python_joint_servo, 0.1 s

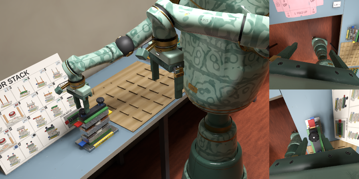R joints 53 20 -38 64 86 -127 48, 549 -240 195, -3 -2 -100, 34 -94 1, 47. L joints 132 47 -110 99 158 -119 89, 428 256 526, 0 0 -100, 0 -100 0, 110. Torso joints 473. Base. Camera 880 987 1068, -36 -76 -54, -88 47 -8
right.servo_j([0.923, 0.345, -0.663, 1.124, 1.500, -2.220, 0.835])
right.gripper.move(0.047)
left.servo_j([2.308, 0.819, -1.921, 1.724, 2.756, -2.072, 1.551])
left.gripper.move(0.110)
torso.move(0.473)
base.move(0.000, 0.000, 0.000)

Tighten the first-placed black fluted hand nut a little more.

right.servo_j([0.914, 0.346, -0.698, 1.105, 1.441, -2.133, 0.275])
left.servo_j([2.306, 0.820, -1.921, 1.722, 2.756, -2.073, 1.548])
